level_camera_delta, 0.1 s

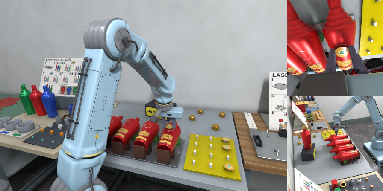R 70 395 685, 3 100 8, 94 -1 -35, 31. Base. Camera 500, -3 34 94, 100 8 0

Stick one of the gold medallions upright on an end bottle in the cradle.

R501504500500500500491
